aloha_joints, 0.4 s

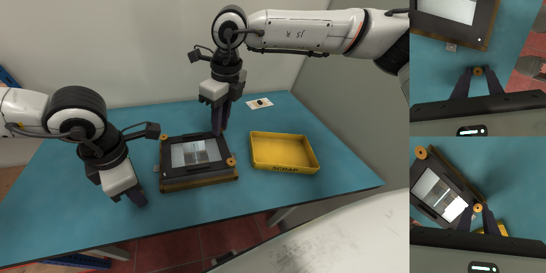R joints 107 44 -99 104 -77 90 -149, 449 -194 74, 0 0 -100, 46 -89 0, 24. L joints 115 24 -114 117 -74 69 8, 358 71 13, -1 0 -100, -98 -22 1, 36. Torso joints 237. Base. Camera 144 -29 406, 64 -24 -73, -36 -93 0
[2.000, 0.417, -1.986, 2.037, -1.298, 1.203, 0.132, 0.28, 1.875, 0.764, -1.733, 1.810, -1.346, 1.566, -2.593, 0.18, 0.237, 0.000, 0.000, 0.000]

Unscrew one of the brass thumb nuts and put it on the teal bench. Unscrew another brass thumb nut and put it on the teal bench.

[2.001, 0.417, -1.985, 2.037, -1.297, 1.204, 0.131, 0.28, 1.877, 0.764, -1.726, 1.808, -1.343, 1.574, -2.655, 0.11, 0.237, 0.000, 0.000, 0.000]
